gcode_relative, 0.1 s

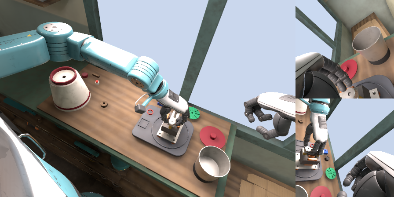R 526 -320 296, 0 0 -100, 55 84 0, 5, tips 18 33 106, 18 61 108, 6 43 74. L 496 -121 152, 2 -3 -100, -57 82 -4, 26, tips 15 -27 124, 23 -67 125, 7 -68 125. Base. Camera 165 -236 657, 53 37 -76, 63 -78 7

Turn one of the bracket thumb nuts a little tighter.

T1 G91 G1 X0.0 Y0.0 Z0.0 A0.0 B0.0 C0.0 S4.8
T2 G91 G1 X0.0 Y0.0 Z0.0 A0.0 B0.0 C0.2 S23.8
T2 M100 (thumb) 0.0 -2.5 0.0
T2 M100 (index) 0.0 2.5 0.0
T2 M100 (middle) -0.5 3.2 -0.2
